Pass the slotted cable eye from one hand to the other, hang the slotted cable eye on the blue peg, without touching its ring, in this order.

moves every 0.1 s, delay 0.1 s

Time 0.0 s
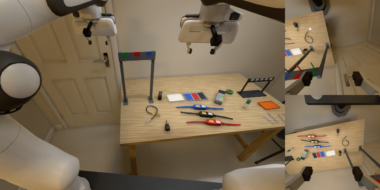C540 R562550376500600500400500508080e594533268 L445554417500600500400500508080e420534306

hold
L503505499
L508512498500499500500
L514521496500497500500
L520529494500495500460
L525536494501491500460
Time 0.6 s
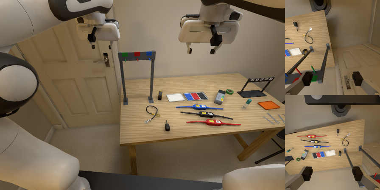C540 R562550376500600500400500508080e594533268 L450561415500600500400500505069e420534304

L528541494501486500467
L530543494501484500500
L531543495501484501500
L531543495501484501500
L531543496501483500500
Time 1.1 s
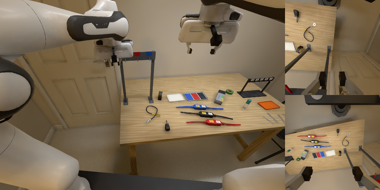C540 R562550376500600500400500508080e594533268 L466584412499600501403499477026e421533300

L531543497501483499500
L532543497501484500500
L531544498501484500500
L531543498501484500500
L531544499501484500500
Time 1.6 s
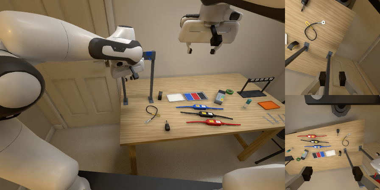C540 R562550376500600500400500508080e594533268 L483608411498600501415499447026e425534306

L531544499501484500500
L530545500501484500500
L530544501501484500500
L529544501501484500500
L529545501501484500500
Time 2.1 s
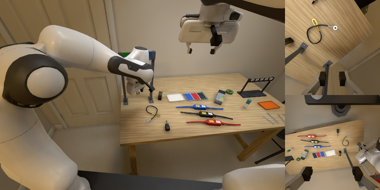C540 R562550376500600500400500508080e594533268 L499632410496600501437499423026e432539319

L528546502501484500500
L527547504501484500500
L524548505501484500500
L523549506501486499500
L519546507501490499500e528525516
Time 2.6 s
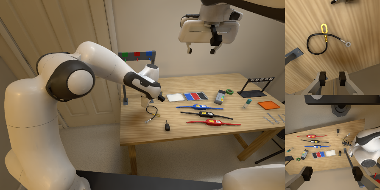C540 R562550376500600500400500508080e594533268 L514657412495600501464499407026e442549334

L513542508501494500500e530523509
L509533507501497500500e524519506
L504525506e517515504
L501514505e510508501
hold
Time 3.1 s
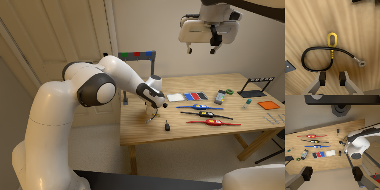C540 R562550376500600500400500508080e594533268 L519676415495600501472499404026e455561340

hold
L500500500
hold
L500505500
L500511499e508505498
L500517498e512507497
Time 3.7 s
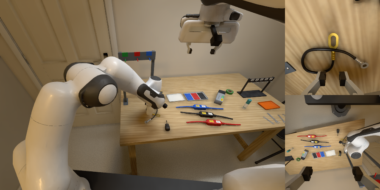C540 R562550376500600500400500508080e594533268 L519677415496600501472500404026e456562340

L501519499500500499500e513509498
L500517500e511509499
L500514500e508507499
L500507500e505504499
hold
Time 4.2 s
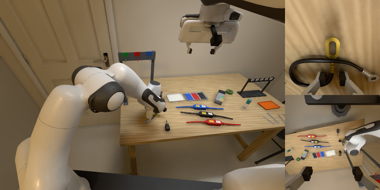C540 R562550376500600500400500508080e594533268 L519686415497600501472500404026e462566339

L500500501
L501500500500500500474
hold
hold
hold
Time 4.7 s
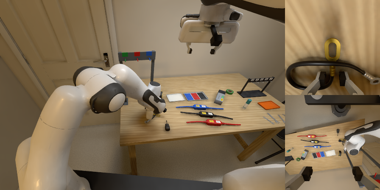C540 R562550376500600500400500508080e594533268 L520687415496600501472500404017e463567339

hold
hold
hold
R500506502497503503500 L500493500e501496495
R500512505494507507500 L500485500e502492490
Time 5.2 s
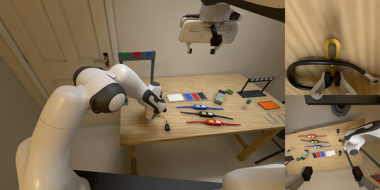C540 R562550376500600500400500508080e594533268 L520687415496600501472500404009e463567339

R501518508491509510500 L501476498500500498500e496486488
R500519508490510512500 L499470496500500497500
R498520508490511512500 L499461495499499493500
R498519508490511512460 L500456493497499489500
R496519508490511512460 L500455493497499485500
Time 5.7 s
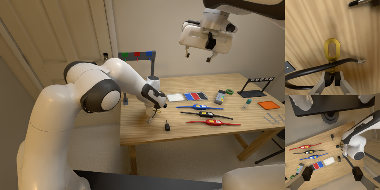C540 R562558380483598487404486524080e594533274 L519675414501600501472501404009e459558333

R497520509490511512460 L500457493497498484500
R496519508490510512500 L500459492496498484500
R495519509490510512500 L501460493496499484500
R494519509490511512460 L501462494496499483500
R493518509490511512479 L500464494496498483500
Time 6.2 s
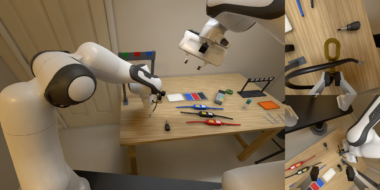C540 R560570385455586475418472549044e595533281 L520650409532595496476504403009e444546326

R493518509490511512500 L500465493496498484500
R492518509491511511500 L501466494497499484500
R491517509491511511500 L501468495497499484500
R489516508490511512500 L500470495496498483500
R489517509490511512500 L500471496496498483500
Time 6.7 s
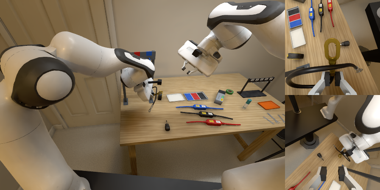C540 R555580390433568472437467571023e596533286 L520631406559580492480506402009e435539318

R488516508490511512500 L500473495496499484500
R486514508491511512500 L501474495497499484500
R485514508491511512500 L500476496497499483500
R484513508490511512500 L500478497496499483500
R483512507490511512500 L500479498496498484500
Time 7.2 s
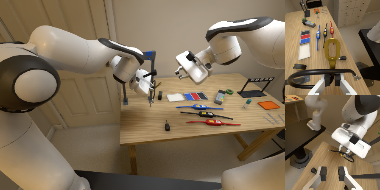C540 R548588395414546478462470587023e596534291 L520616403581557490485505401009e429537313

R482510507490511512500 L500481497497498484500
R480509506490511512500 L500482497497499483500
R479508506491510512500 L500485499497499483500
R479506505491511512500 L500486499497499484500
R479504504490511512500 L500488498497499484500
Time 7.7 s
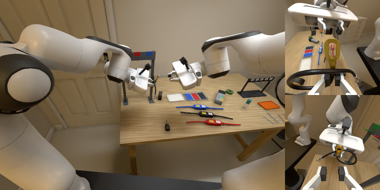C540 R538594399403521490486483598023e595535294 L520606402595529491489503401009e427536311

R479502503490511511500 L500490498497499484500
R480501503492509510500 L499492500497498486500
R484500502494507508500 L499494500498499488500
R491500501496505505500 L500496500499500493500
L500499500
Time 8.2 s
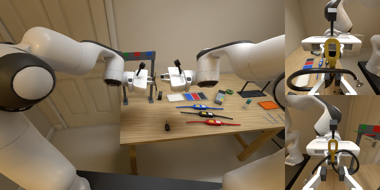C540 R528595401400503505505498600023e593535295 L520600401600504493493501400009e427536313

hold
hold
hold
hold
hold
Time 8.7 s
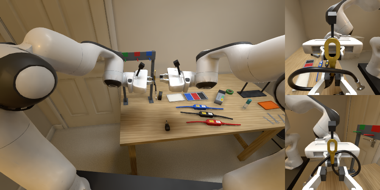C540 R527595401400500508508500600023e593535294 L520600401600500492492501400009e427536313

hold
hold
R489500500500501500500
R479500501500502500500
R476500501
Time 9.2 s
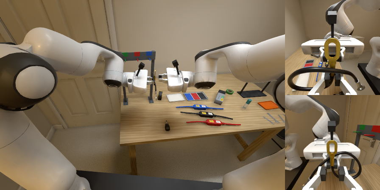C540 R525595401400500509509500600023e592535294 L520600401600500492492501400009e426536313

R482500502 L500500500
R490500500
R495499499
hold
R500500500500500501477
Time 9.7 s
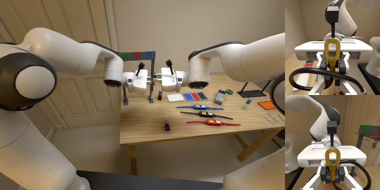C540 R517595401400500510510500600023e591535295 L520600401600500492492501400009e426536313

hold
hold
hold
hold
hold
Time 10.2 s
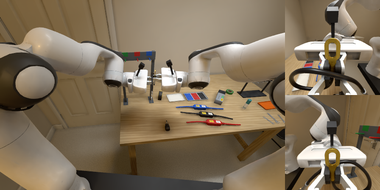C540 R517595401400499510510500600009e591535295 L520600401600500492492500400009e427536313

hold
hold
hold
hold
hold
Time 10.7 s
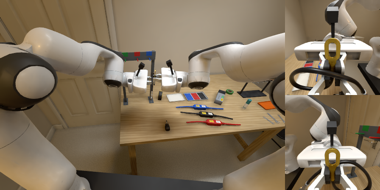C540 R517595401400499510510500600009e591535295 L520600401600500492492500400009e427536313

L500500500500500500514
hold
hold
hold
L496500500
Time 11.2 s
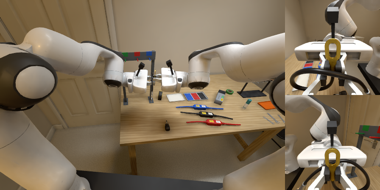C540 R517595401400499510510500600009e591535295 L520600401600500492492500400023e427536313

L489500501
L486500501
L492500500
hold
hold
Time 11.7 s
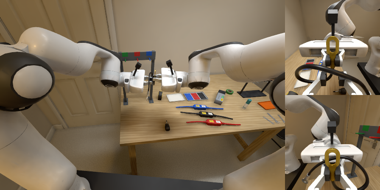C540 R517595401400499510510500600009e591535295 L516600401600500492492500400023e425536312

hold
hold
hold
Re495500499
hold
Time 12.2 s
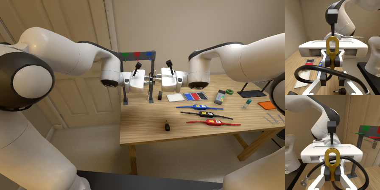C540 R517595401400499510510500600009e591535295 L516600401600500492492500400023e425536312

hold
hold
Re495500498
hold
hold
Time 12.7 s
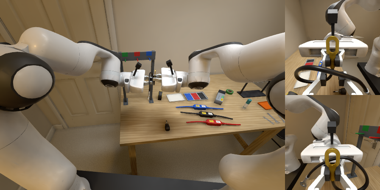C540 R517595401400499510510500600009e589535295 L516600401600500492492500400023e425536312

Re493500498
R500500501500502500500 L496500500
R498499505500506499500e481500490 L481500501
R499498509499512499500 L466500503
R498498512498516499500 L454500504
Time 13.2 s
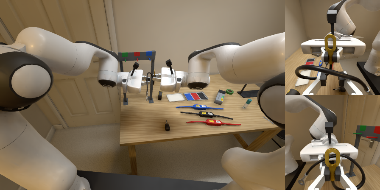C540 R517595403401500516516500599009e584535293 L511600402600500492492500400023e424536311

R498498513499518500500 L450500504
R499499515499519500500 L450500504
R498498514499519500500 L450499503
R499498514498520499500e479505483 L455500503
R499498514498520499500e480506485 L462501503
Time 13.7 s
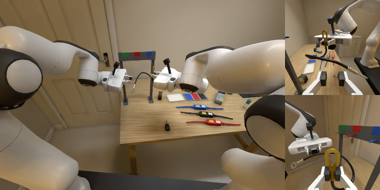C540 R516594410411501545545503589009e572536283 L486600404600500493493501400023e418534308

R498498514499519499500e484506490 L473500502
R499499514499519500500e485506494 L483500502
R499499513498519500500e483507496 L492500501
R498499512498518499500
R499499510499514499500
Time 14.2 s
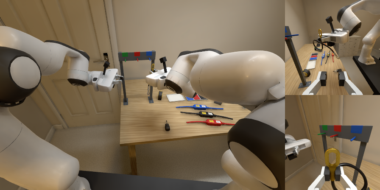C540 R516593417433504574574505567009e562540278 L473600404600500493493500400023e416534308

R499499507499510500500e472515492
R500499506499508500500e450532482
R498499506500508499500e429557475
R499500507500511499500e423580476
R499501509500514499500e439580487 L500500500
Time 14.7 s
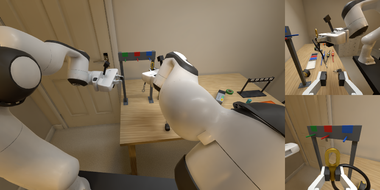C540 R515593422451507587587507549009e540555271 L473600405600500492492500400023e416534308

R500502510500515499500e462560500
R501502512499517499500e478540510
R500501512499518499500e486528516
R499500512499516499500e490520518
R500500510499512499500
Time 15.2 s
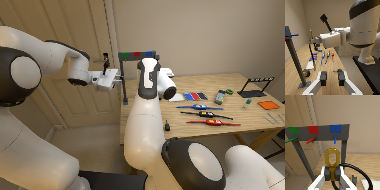C540 R516594428480509598598507519009e521583272 L473600405600500492492500400023e416534308

R500499505500507499500
hold
hold
hold
hold
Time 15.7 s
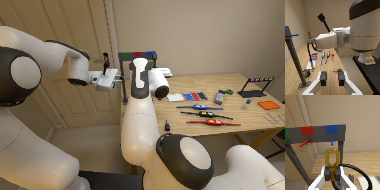C540 R516594430489510599599506511009e519586277 L473600405600500492492500400023e416534308

hold
hold
hold
hold
hold
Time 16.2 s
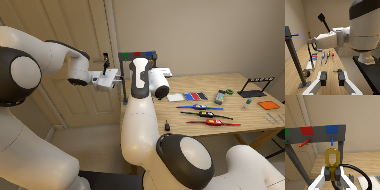C540 R516594430489510599599506511009e519586277 L473600405600500492492500400023e416534308

R498501510
R496502520499499501500
R497503525
R497502522
R497502517
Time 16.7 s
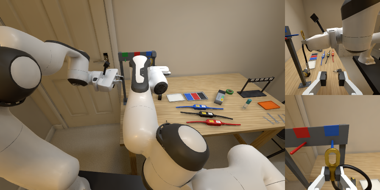C540 R514595438488511599599507511009e520586284 L473600404600500492492500400023e416534308

R499502513
R499501510
R499501510
R498502510
R498502510
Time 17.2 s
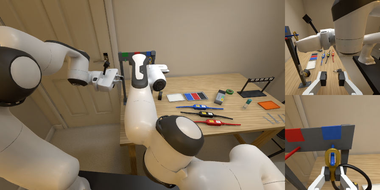C540 R514595445488511599599507511009e520587292 L473600405600500492492500400023e416534308

R499504508
R500506505
hold
R499501500
hold
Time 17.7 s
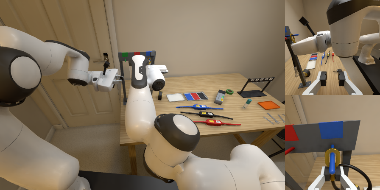C540 R513598448488510599599507512009e520589296 L473600405600500492492500400023e416534308

hold
hold
hold
hold
hold
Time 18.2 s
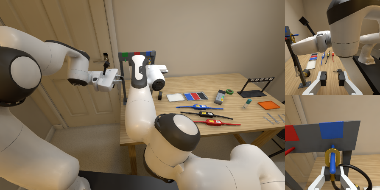C540 R513598448488511599599507512009e520589296 L473600405600500492492500400023e416534308

hold
hold
hold
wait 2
R500500500500500500514
hold
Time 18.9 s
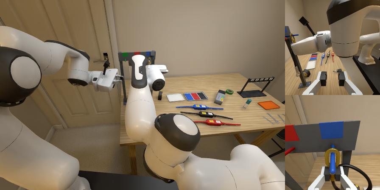C540 R513598448488511599599507512009e520589296 L473600405600500492492500400023e416534308

hold
hold
hold
hold
R500500498
R501499491
